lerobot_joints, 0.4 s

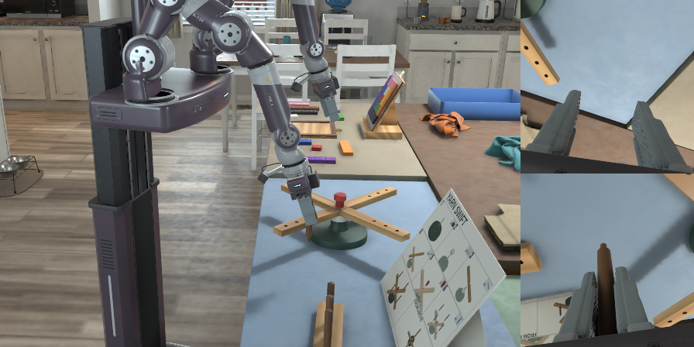R joints -12 24 86 50 -15 2 14, 449 -111 169, 30 5 -95, -21 98 -1, 19. L joints 30 20 36 109 3 -4 -3, 387 378 309, 27 16 -95, -50 87 0, 54. Torso joints 923. Base. Camera 783 -1507 808, -30 89 -34, 95 32 0
{"right_j1.pos": -11.6, "right_j2.pos": 24.1, "right_j3.pos": 85.8, "right_j4.pos": 50.1, "right_j5.pos": -14.9, "right_j6.pos": 2.3, "right_j7.pos": 14.3, "right_grip.pos": 21, "left_j1.pos": 30.0, "left_j2.pos": 19.9, "left_j3.pos": 36.3, "left_j4.pos": 109.4, "left_j5.pos": 3.2, "left_j6.pos": -3.9, "left_j7.pos": -3.4, "left_grip.pos": 58, "t1.pos": 923.2, "forward.pos": 0.0, "left.pos": 0.0, "turn_left.pos": 0.0}

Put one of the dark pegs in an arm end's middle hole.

{"right_j1.pos": -26.2, "right_j2.pos": 16.5, "right_j3.pos": 90.3, "right_j4.pos": 54.4, "right_j5.pos": -14.3, "right_j6.pos": 1.3, "right_j7.pos": 13.7, "right_grip.pos": 19, "left_j1.pos": 29.9, "left_j2.pos": 19.9, "left_j3.pos": 36.3, "left_j4.pos": 109.4, "left_j5.pos": 3.1, "left_j6.pos": -3.9, "left_j7.pos": -3.3, "left_grip.pos": 58, "t1.pos": 923.1, "forward.pos": 0.1, "left.pos": 0.0, "turn_left.pos": 0.0}
